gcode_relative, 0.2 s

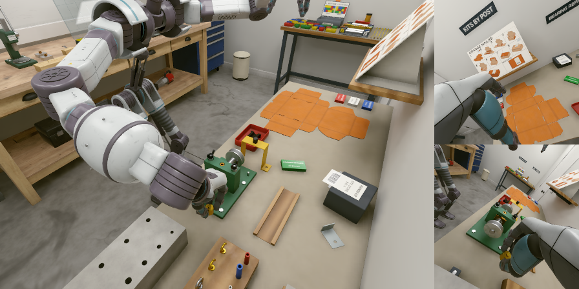R 686 -645 107, 1 0 -100, 16 99 0, 17, tips 22 39 154, 33 76 155, 8 75 155. L 659 163 462, 0 0 -100, -100 0 0, 119, tips 22 14 152, 30 -130 154, 6 -130 154. Base. Camera 875 -1007 656, -32 71 -63, 91 42 0

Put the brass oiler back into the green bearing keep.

T1 G91 G1 X-6.0 Y27.9 Z30.2 A0.3 B0.1 C0.2 S1.8
T1 M100 (thumb) 0.0 1.8 -1.0
T1 M100 (index) -0.5 -1.4 -0.2
T1 M100 (middle) -0.4 -0.9 -0.3
